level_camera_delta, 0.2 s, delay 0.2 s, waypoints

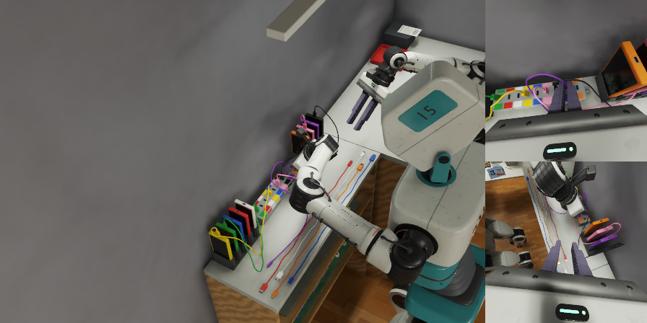R 245 1314 1384, -50 83 -26, -49 -3 87, 28. L -1 1473 1343, -54 76 36, 56 0 83, 7. Base. Camera 1544, -8 72 69, 99 11 0

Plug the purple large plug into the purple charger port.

R500500500 L502512499500500499493 B500500500
